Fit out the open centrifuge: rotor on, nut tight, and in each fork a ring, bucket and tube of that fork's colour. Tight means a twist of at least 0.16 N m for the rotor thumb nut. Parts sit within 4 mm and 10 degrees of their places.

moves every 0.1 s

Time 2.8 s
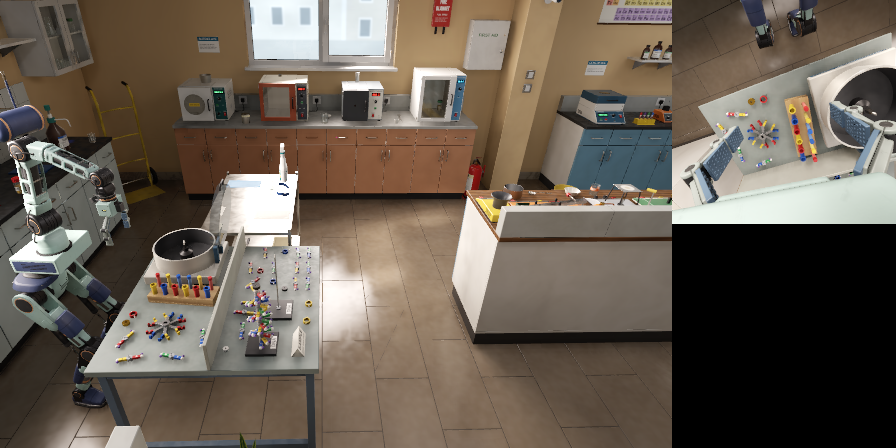C531 R262748638499600500505500600138e180656659

R500500500500500500460
R502495498500500500460
R505488496500500500460
R512490489500500500460
R520500482500500500460
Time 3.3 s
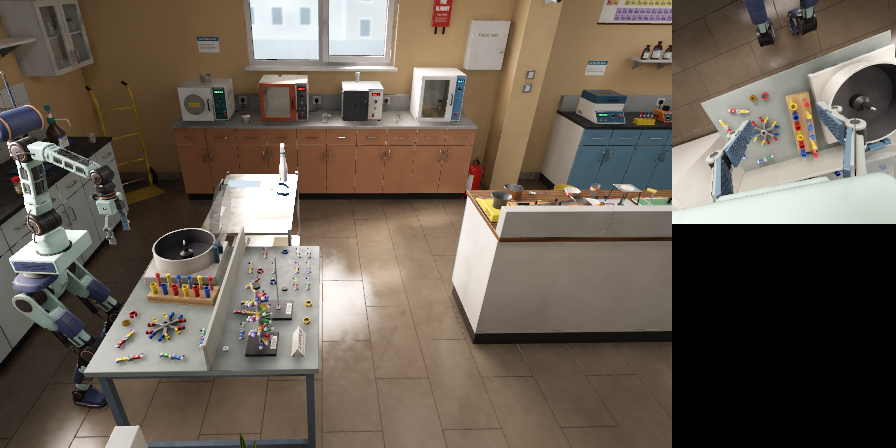C531 R266745635499600500505500600099e182657658

R527516475500500500460
R531530470500500500460
R531541470500500500472
R530546472
R529547475
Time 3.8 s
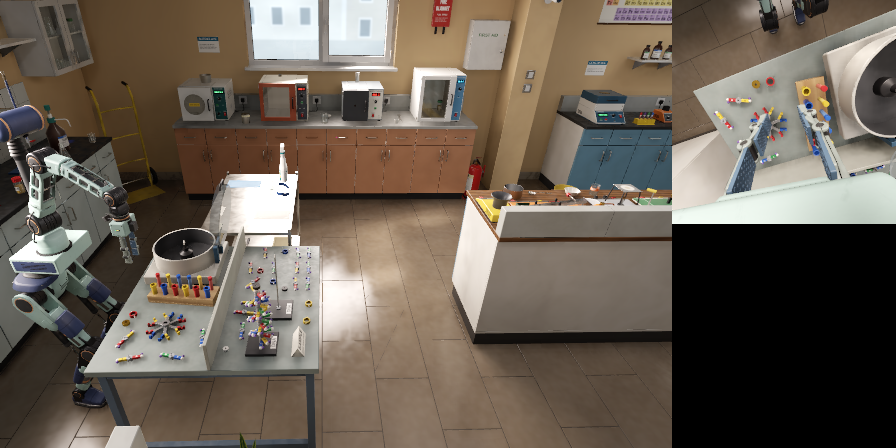C531 R282764620498600501505499600049e203664648

R529546475499500498500
R529546475
R530547474
R531547474
R532547474
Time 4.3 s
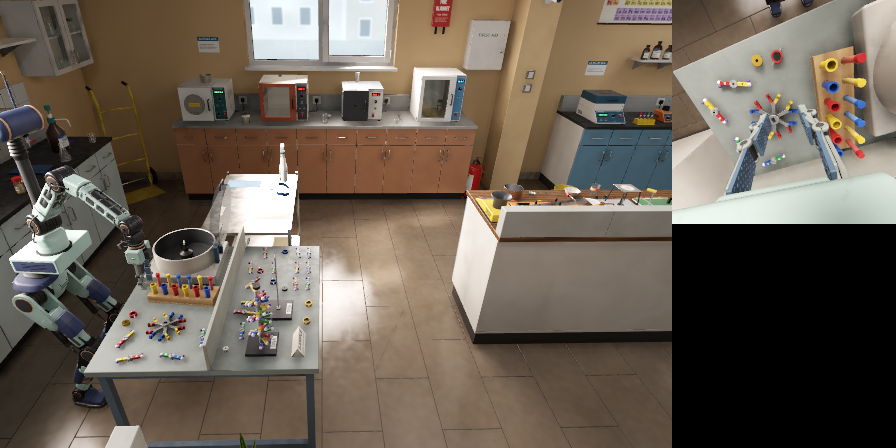C531 R298789606499600500505500600049e222680637

R532546474
R531545474
R528545475
R526547478
R519542484
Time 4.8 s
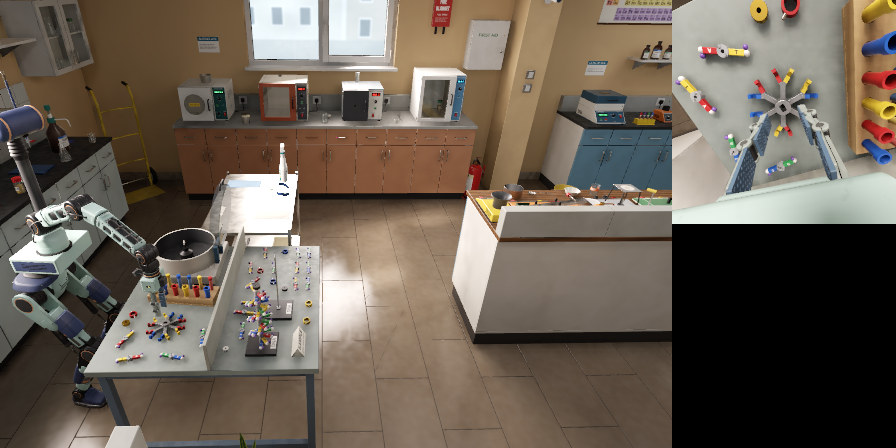C531 R312814593499600501505500600049e239707627

R511534492
R505520497
R502508499
hold
hold
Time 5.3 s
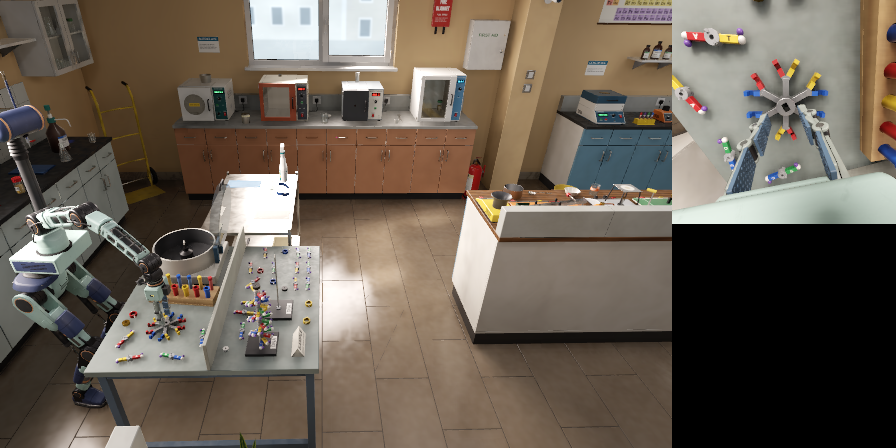C531 R314821592500600500505500600049e242715625

R500502501
R497509503
R495517504
R497519503
R499518501
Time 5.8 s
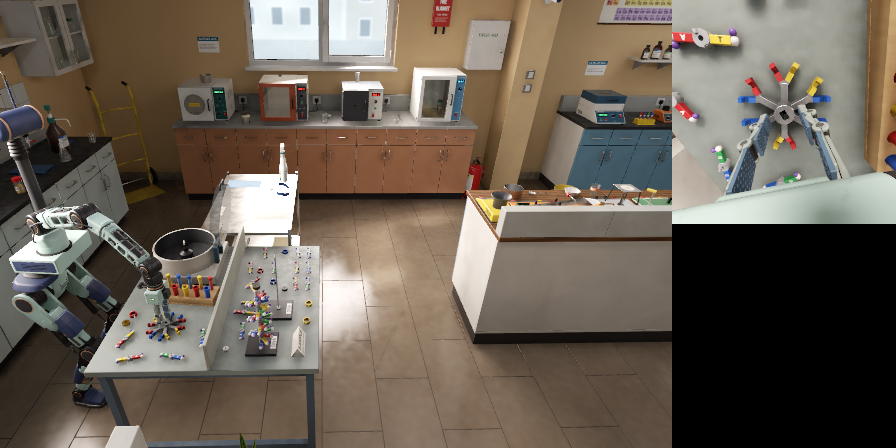C531 R313828593500600500505500600049e242716625

R500511500
R500503500
hold
hold
R500500500500500500475
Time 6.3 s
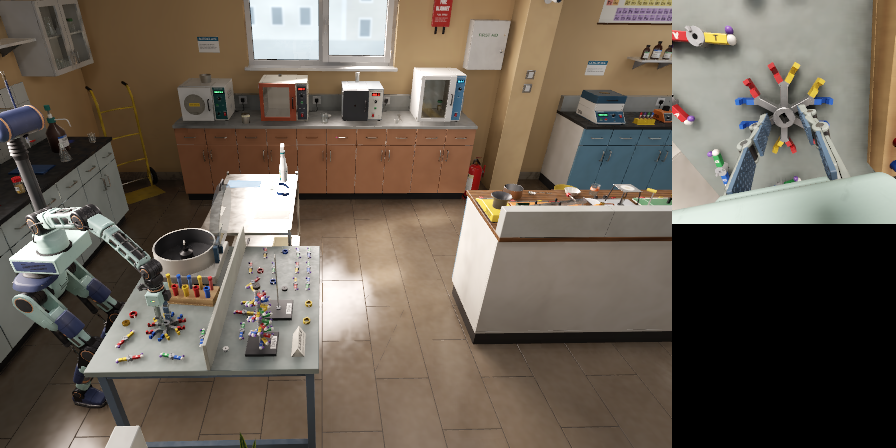C531 R313829593500600500505500600049e243718625

hold
hold
hold
hold
hold
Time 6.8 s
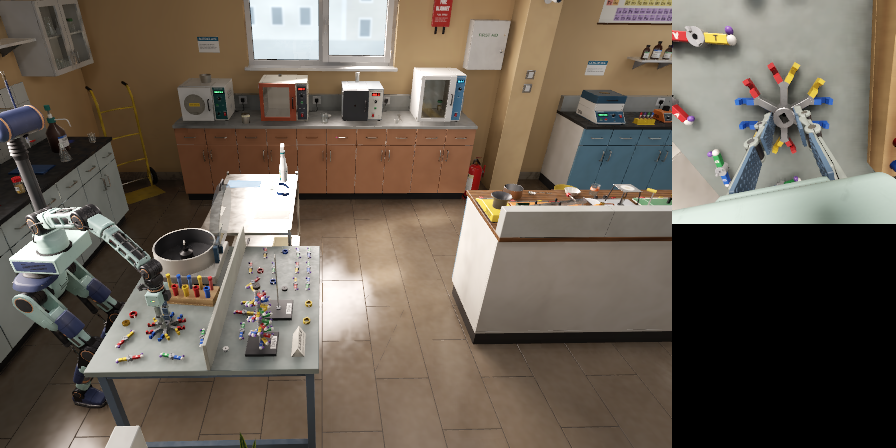C531 R313829593500600500505500600034e243718625

R500498500
R500487503500498500500
R499473507500496500500
R497459519500492500500
R494451531500489500500
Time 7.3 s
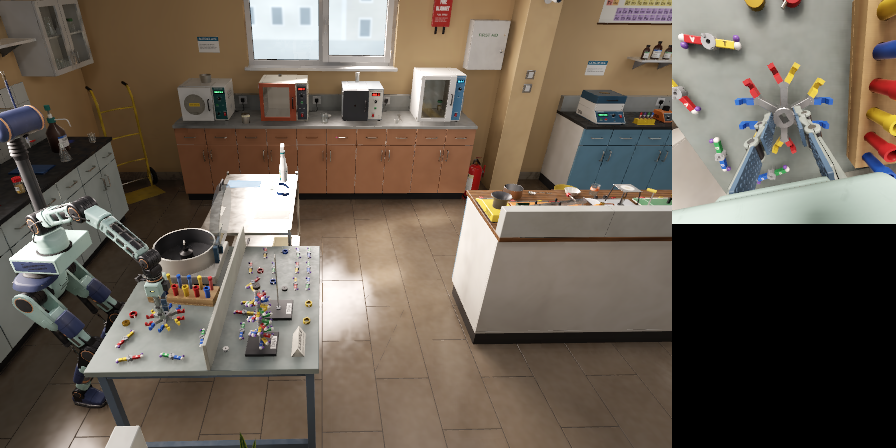C531 R312817599500600500496500600034e240709627

R492450540500486500500
R491453544500484500500
R491458548500483501500
R491460551500482501500
R491465553501481501500
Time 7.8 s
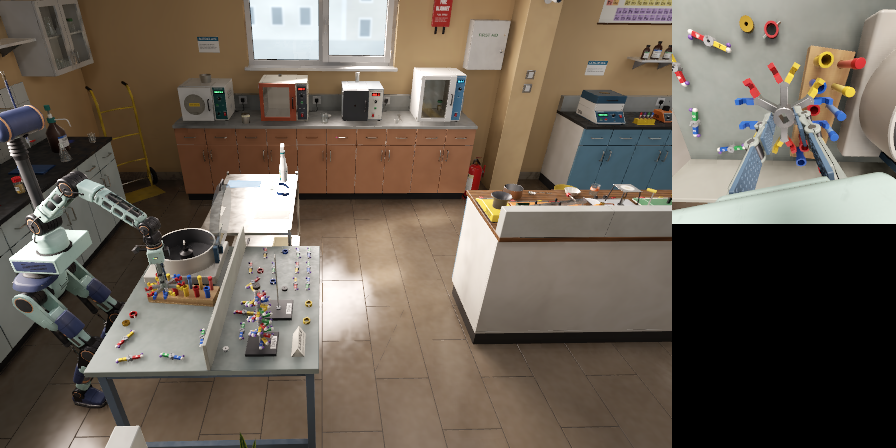C531 R307794624501600499466501594034e230687640

R492469555501480501500
R493474557500480501500
R493478560500480500500
R494482562501479500500
R495484562501480500500
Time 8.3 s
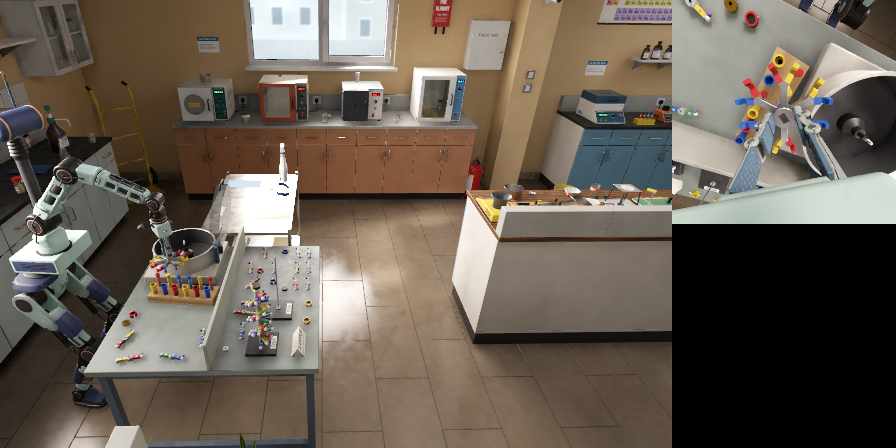C531 R304782655500600500433500574034e223677651

R497484563501480500500
R498483562500480500500
R500483562500481500500
R499485562500482500500
R498490564501482500500
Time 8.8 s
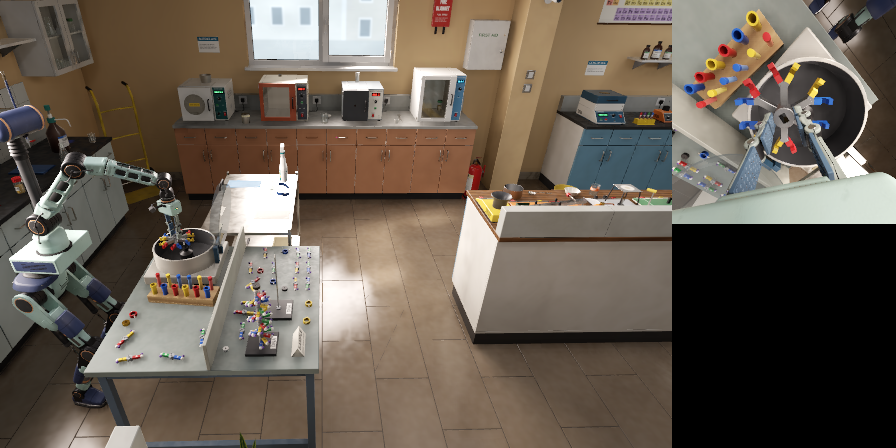C531 R303774689500600499411500546034e223676662

R498494562501484500500
R497502558501486500500
R497509552500488500500
R497517536500491500500
R498519519501494500500
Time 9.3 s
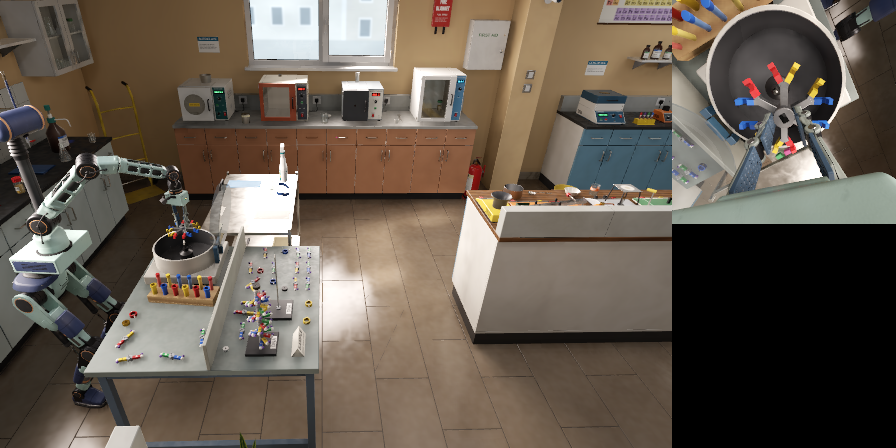C531 R302778715500600499403500525034e228681674

R499512505
R500504501
hold
hold
R501501490
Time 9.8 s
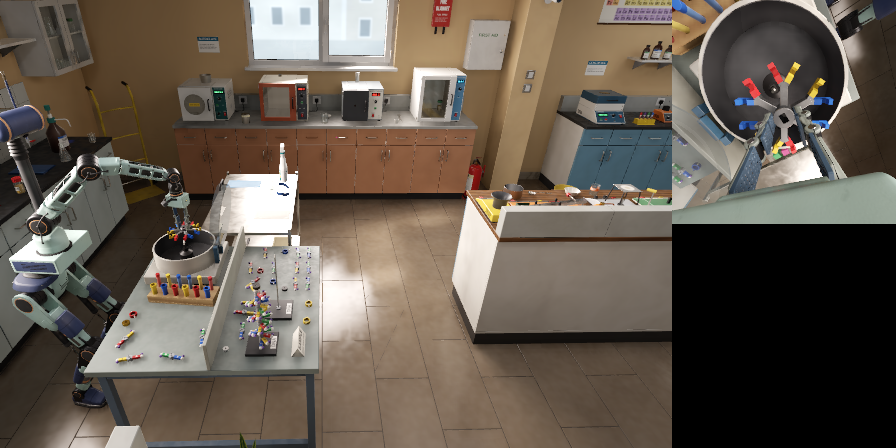C531 R302781716500600501403500523034e229682674

R501504481
R502506477
R501508480
R501509487
R500509495
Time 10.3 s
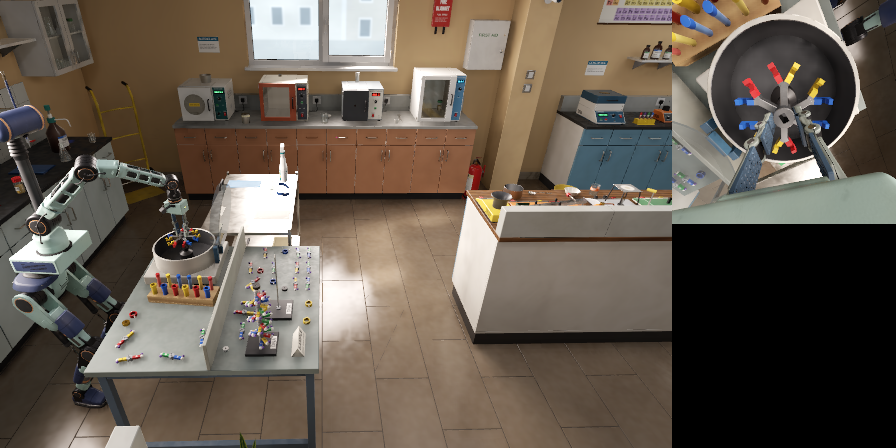C531 R302785706500600501403499523034e229682670

R500510499
R500512500
R500514500
R500515500
R500515500
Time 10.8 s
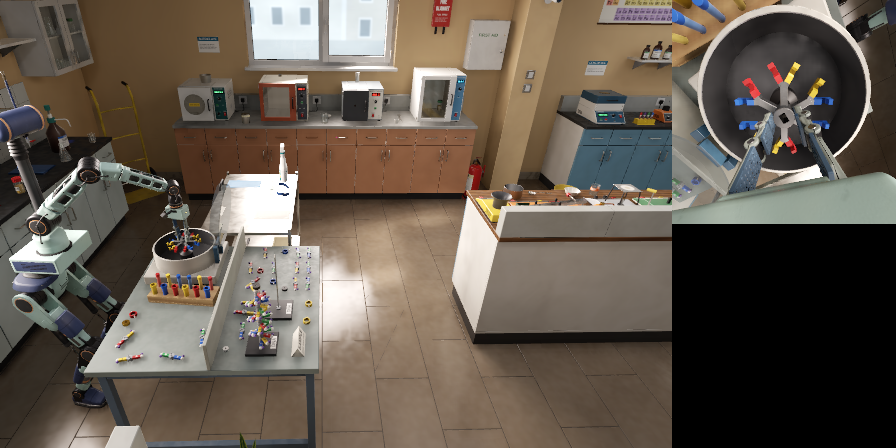C531 R302793706500600501403500523034e232684670

R499515500
R500513500
R500510500
R500505500
hold
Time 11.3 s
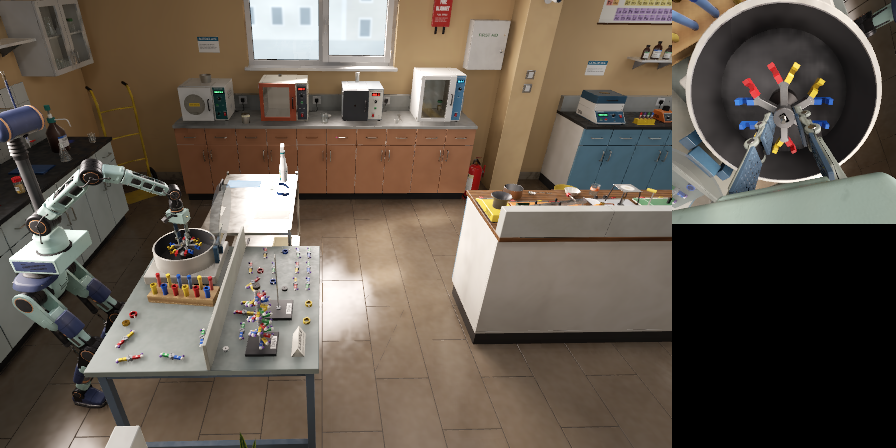C531 R302798706500600501403500523034e234686670

hold
R500499500
hold
hold
hold
R500500500500500500512
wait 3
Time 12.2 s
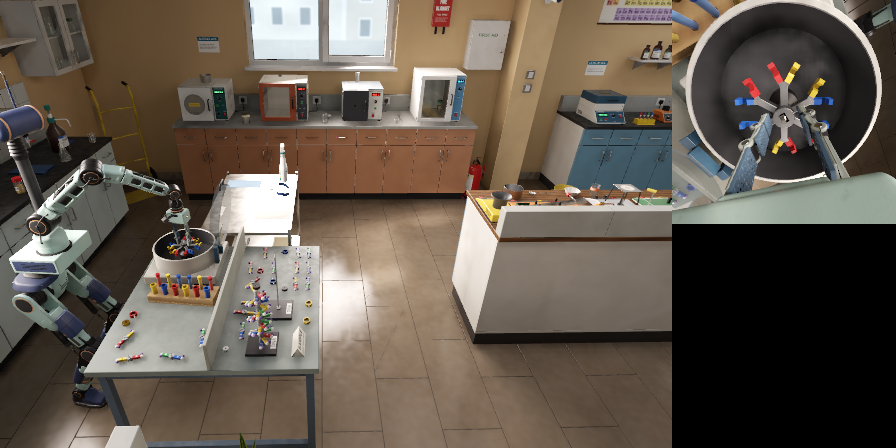C531 R302798706500600501403500523046e234686670

R500496500
R500484500
R499474498
R497472493500502500500
R494477483500504500500
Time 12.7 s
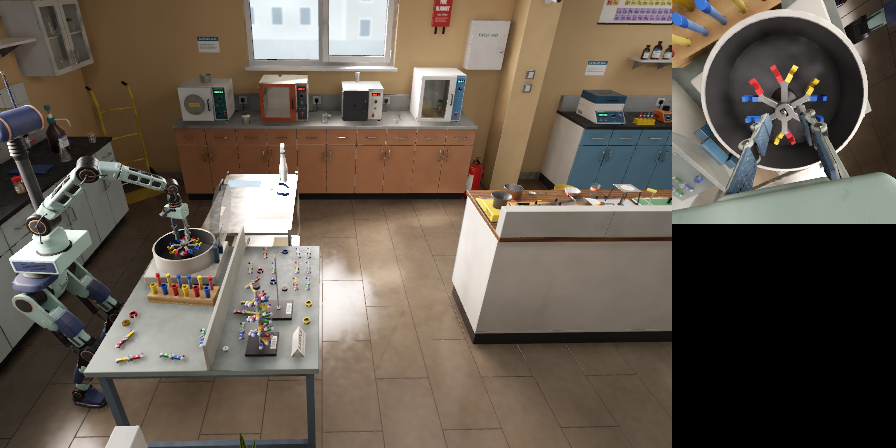C531 R302789705500600501403500525046e230682669

R489485467500505500500
R485493452500507500500
R482502444500509501500
R482509443500510501500
R482514442500511500500
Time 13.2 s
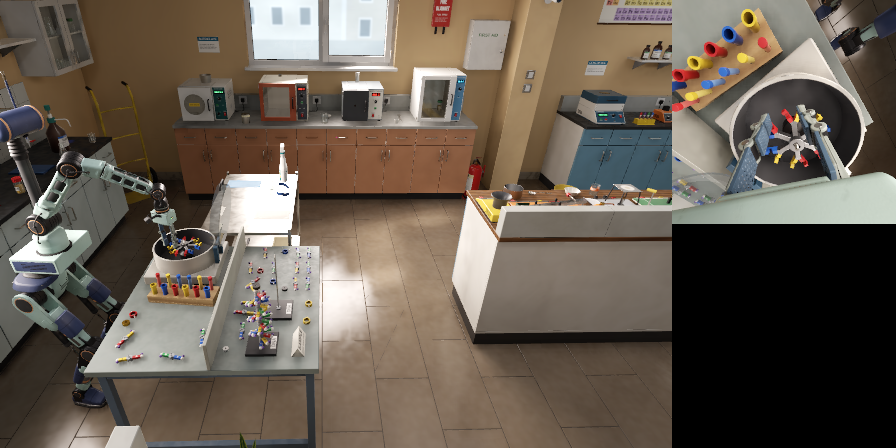C531 R294787681500600501407500538046e220674659

R482517444500512500500
R482519443499512501500
R483520444499512501500
R483520445500513500500
R483520445500513500500
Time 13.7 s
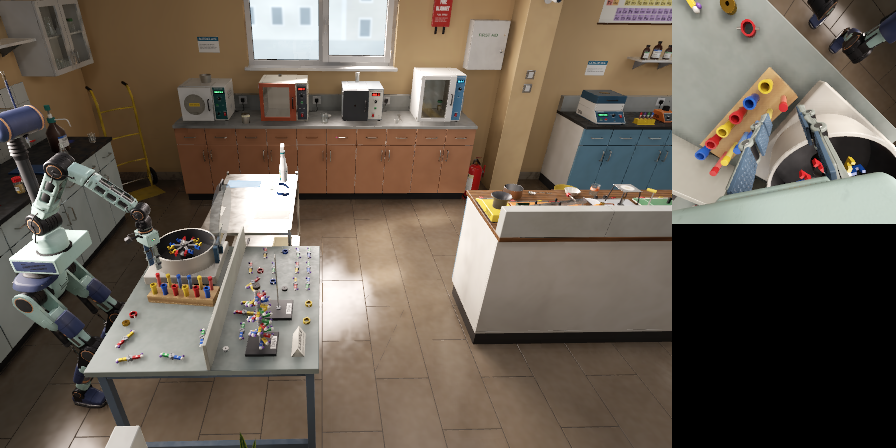C531 R284797650500600501419499558046e216672648

R482519444499512500500
R482519444499512500500
R483519444499512500500
R483520444500512500500
R483520445500511500500
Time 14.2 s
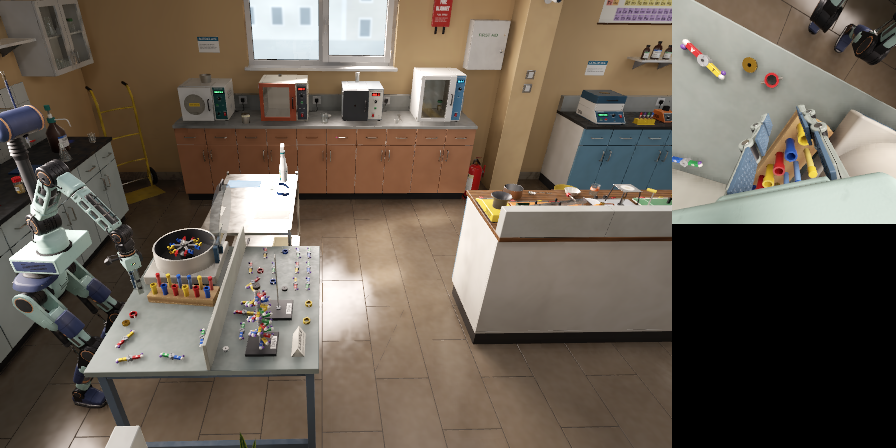C531 R275808620500600501434499575046e215675636

R483522446499510500500
R485527450499509500500
R488531459499508500500
R492530475499506500500
R497523489499503500500
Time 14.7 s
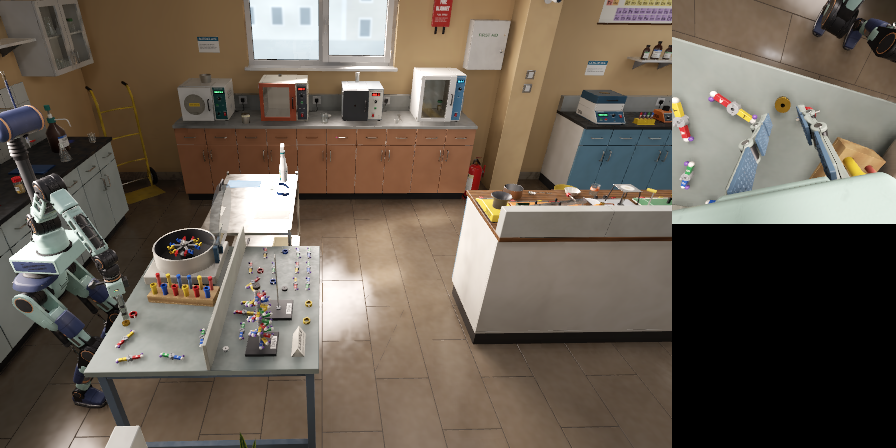C531 R267822597500600501447500585046e218684623

R499511497
hold
hold
hold
hold
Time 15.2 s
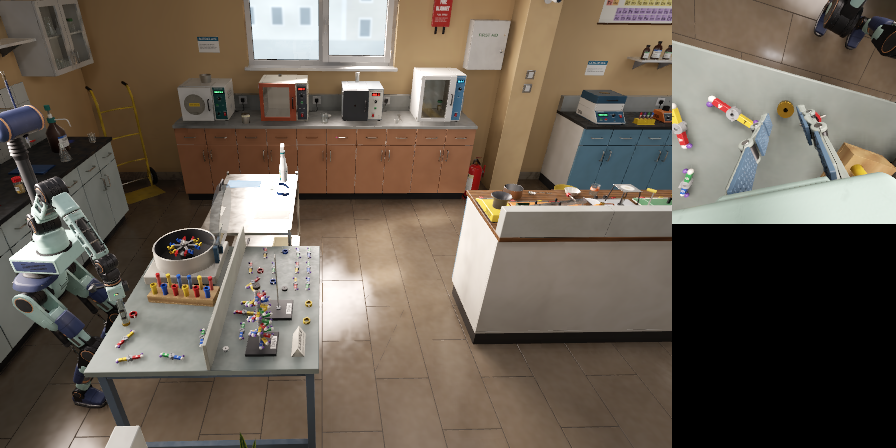C531 R267825596500600500447500585046e219686622

R499509501
R498518502
R498520502
R499514501
R500507500
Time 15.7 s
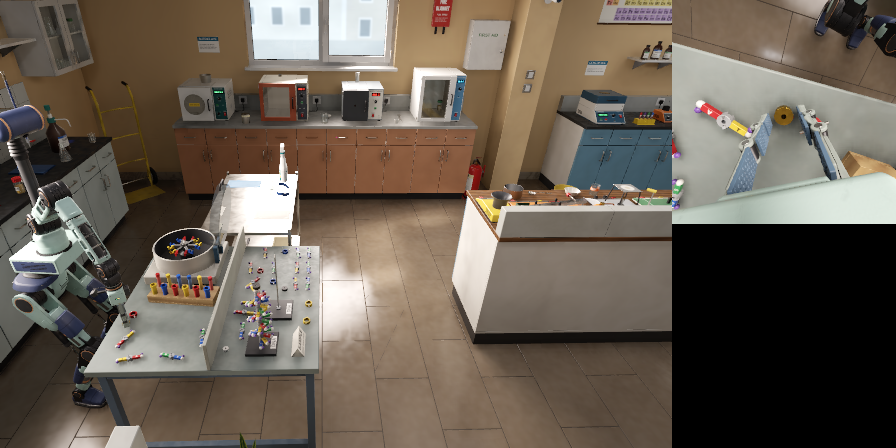C531 R266832597500600500447500585046e222690620

hold
R500500500
hold
R500500500500500500474
hold
hold
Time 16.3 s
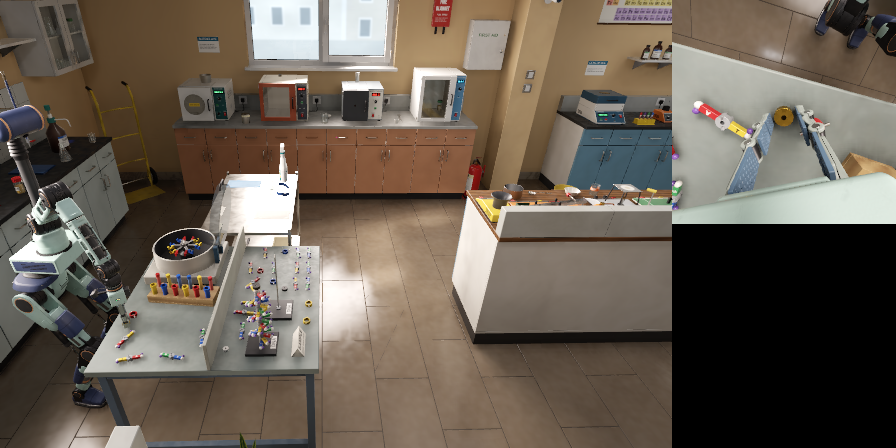C531 R266833597500600500447500585036e222690620

hold
hold
hold
R500498501
R501487504500497500500
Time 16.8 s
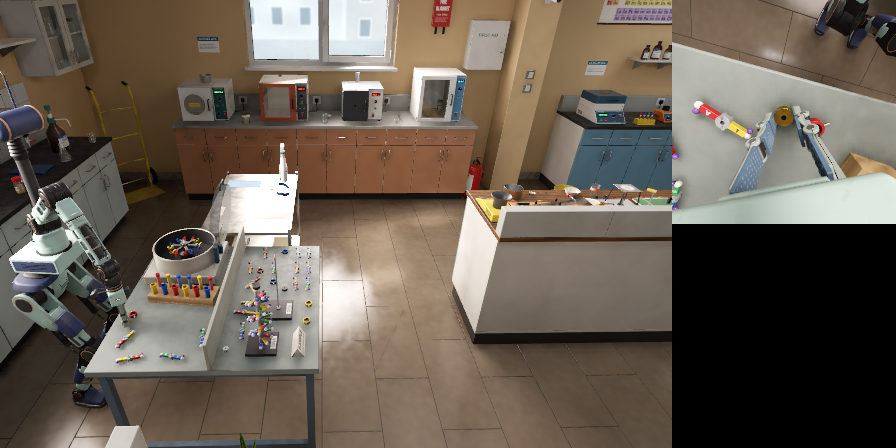C531 R266832597500600500447500585031e222690620

R503475509500494500500
R506466524500487500500
R511462541500481500500
R513464552500476501500
R514467555500473501500
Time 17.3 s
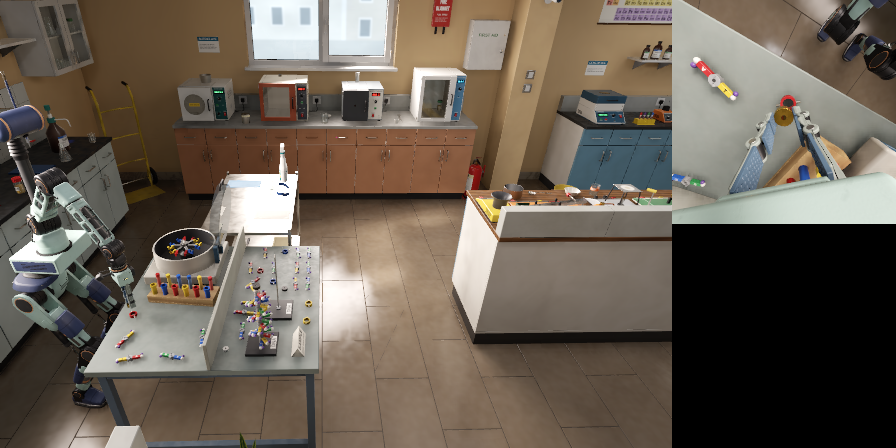C531 R271815613500600500426501567031e216678631

R515470555501471500500
R516470557501469500500
R517471558500468500500
R517472557500467500500
R517473558500466501500
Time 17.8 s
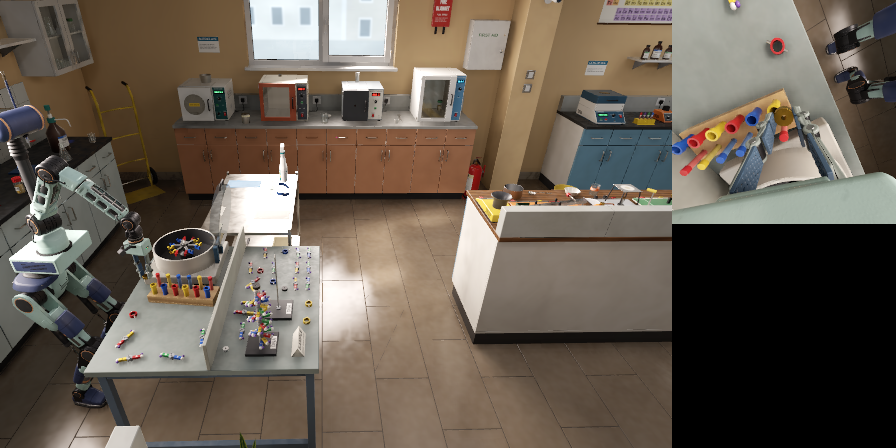C531 R279799643500600499401500515031e213671642

R517475558501466501500
R516477560501466500500
R515478561501466500500
R515479561500468500500
R516482561500469500500
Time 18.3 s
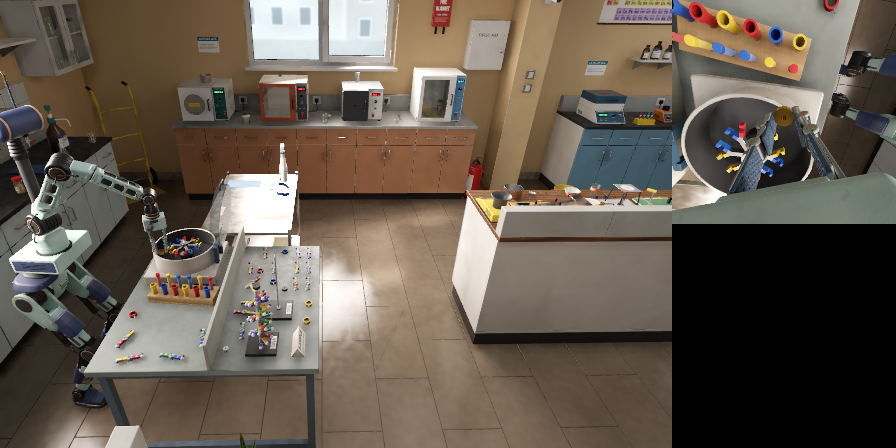C531 R288787676499600499412499453031e217672650

R517485561501471499500
R518488561501473499500
R517496555500477500500
R515505547500482500500
R510515531501487499500
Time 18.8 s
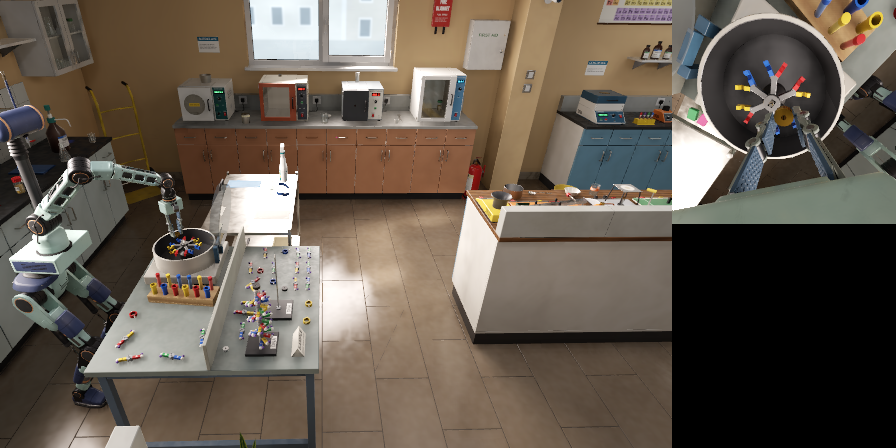C531 R297783706499600499443499418031e229682661

R505519516501491499500
R502514505
hold
R499500499500500500500
hold
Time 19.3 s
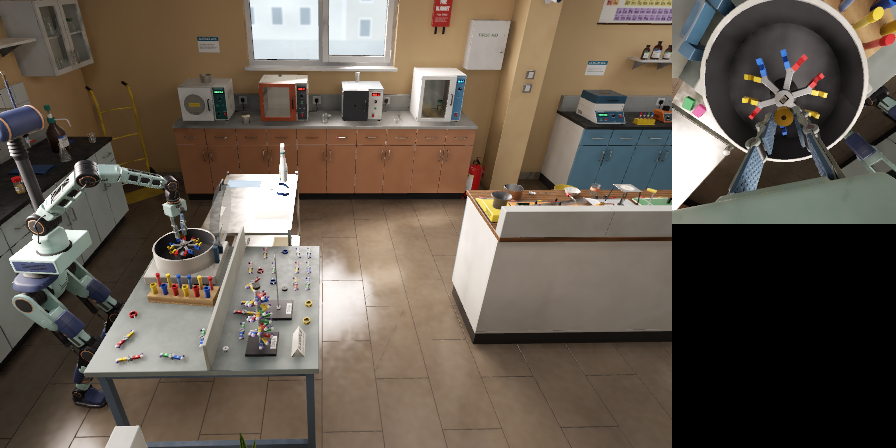C531 R298788710500600500450500414031e233685662

R501500499
R505500495
R508500491
R508501490
R506502493
